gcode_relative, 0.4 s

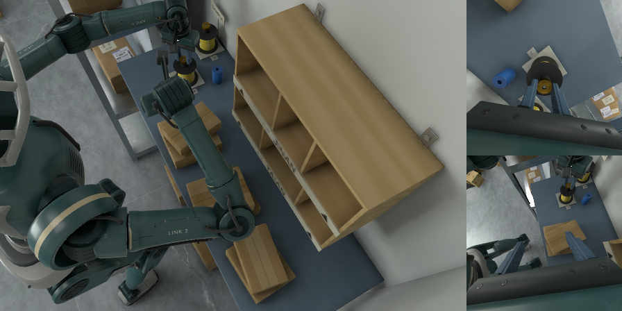R 382 -92 313, 19 54 -82, 94 -34 0, 82. L 615 114 113, 1 -1 -100, -38 93 -1, 27. Base. Camera 116 -558 1053, 34 29 -90, 69 -72 2

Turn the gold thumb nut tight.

T2 G91 G1 X0.5 Y-0.3 Z0.4 A0.2 B0.0 C18.9 S39.6
